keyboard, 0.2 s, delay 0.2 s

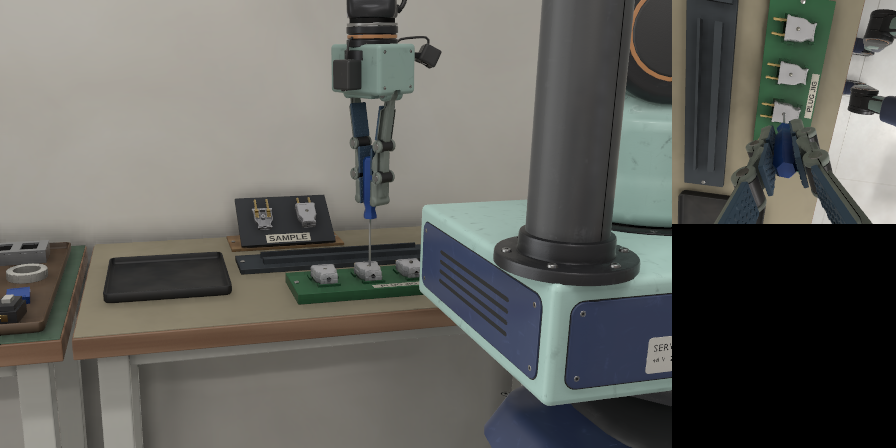R 49 194 950, 2 100 0, 62 -1 -79, 16. Base. Camera 1179, 0 25 97, 100 -1 0

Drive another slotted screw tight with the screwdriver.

> d1 r7 q1 x16
